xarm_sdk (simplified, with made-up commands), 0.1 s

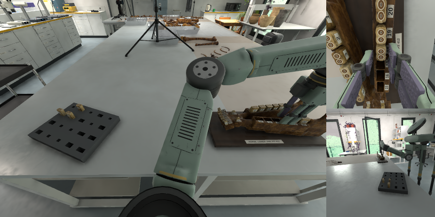R 546 -468 118, 0 0 -100, -99 12 0, 26. Base. Head -1 43. Camera 239 -1 450, 73 -1 -68, -1 -100 0
arm.set_servo_cartesian([546.4, -468.1, 117.9, 180.0, -0.1, -96.8])
arm.set_gripper_position(186)
base.move(0.0, 0.0, 0.0)
head.move(-0.5, 43.0)

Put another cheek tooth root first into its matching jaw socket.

arm.set_servo_cartesian([547.0, -461.1, 141.5, 180.0, -0.1, -96.8])
